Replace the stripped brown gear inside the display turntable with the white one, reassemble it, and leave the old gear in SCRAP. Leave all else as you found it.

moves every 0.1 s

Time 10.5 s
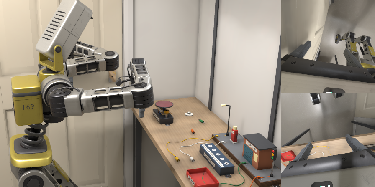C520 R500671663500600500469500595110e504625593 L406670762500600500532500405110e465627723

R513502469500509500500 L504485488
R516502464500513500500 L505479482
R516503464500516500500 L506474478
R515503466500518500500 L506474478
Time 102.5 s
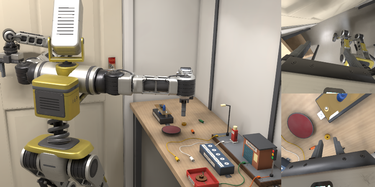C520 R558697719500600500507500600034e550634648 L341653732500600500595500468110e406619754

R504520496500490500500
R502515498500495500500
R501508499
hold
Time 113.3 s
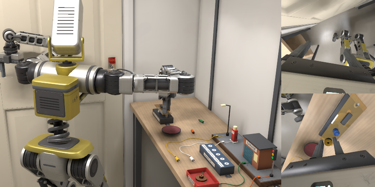C520 R536696725500600500534500594031e550634655 L341653732500600500595500468110e407618754

R500500500500445500500
R500500500500445500500
R500500499500444500500
R500500500500444500500
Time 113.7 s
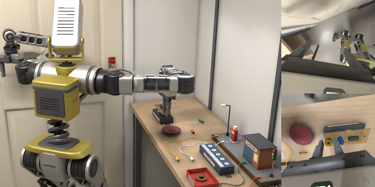C520 R536695725500600501454500589031e550633654 L341653732500600500595500468110e407618754

R500500500499445500500
R500500500499447500500
R500500500500452500500e501498500
R500500500500465500500
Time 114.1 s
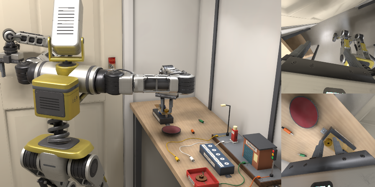C520 R536696725500600500406500534031e550634655 L341653732500600500595500468110e407618754

R500500500500483500500
hold
hold
R500500500500501500469
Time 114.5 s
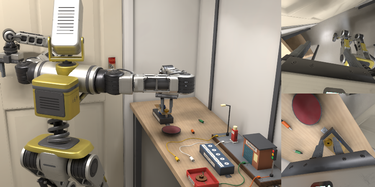C520 R536696725500600500403500526030e550633655 L341653732500600500595500468110e407618754

hold
R500500500500500500500
hold
R500500500500510500500
R500500500500527500500
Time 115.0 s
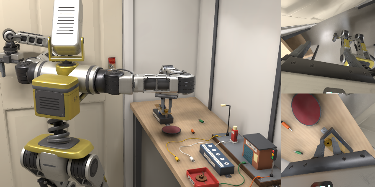C520 R536696725500600500405500531024e550633655 L341653732500600500595500468110e407618754

R501500500500542500500
R501500500500551500500
R501500500500554500500
R501500500500555500500e500497500 Le500501500
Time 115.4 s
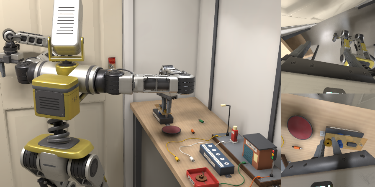C520 R536696725500600500448500586024e550634655 L341653732500600500595500468110e407618754

R501500500500556500500
R501500499500556500500
R501500499500556500500
R501500499500556500500
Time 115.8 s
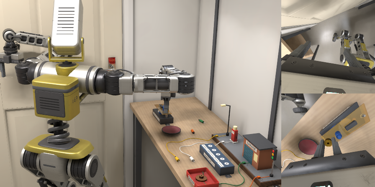C520 R536696725500600500529500596024e550633655 L341653732500600500595500468110e407618754

R501500499500556500500
R501500499500556500500
R501500498500555500500e500497499 Le499500500
R501500498500555500500
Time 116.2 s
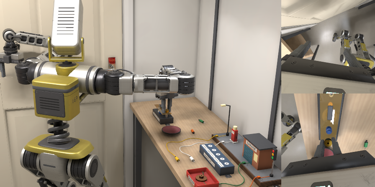C520 R536696726500600500590500544024e550633655 L341653732500600500595500468110e407618754

R501500498499556500500
R500500498499556500500
R500500498499556500500
R500500498499556500500
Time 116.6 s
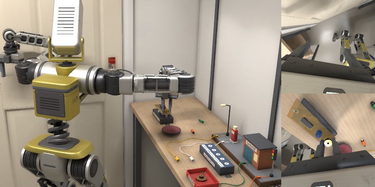C520 R536696726500600500593500462024e550634655 L341653732500600500595500468110e407618754

R500500498499556500500
R500500498500555500500
R500500498500555500500e501497500
R499500498499556500500
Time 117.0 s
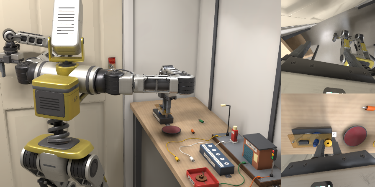C520 R537696725500600501535500406024e550634655 L341653732500600500595500468110e407618754

R499500499500556500500
R499499499500555501500
R499499499500553501500
R499499499500548500500
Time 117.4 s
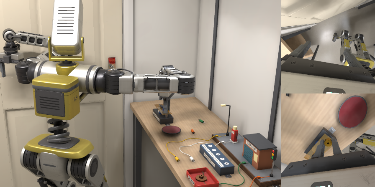C520 R537696725500600500455500411024e550634654 L341653732500600500595500468110e407618754

R499499499500535500500
R499499500500517500500
hold
hold
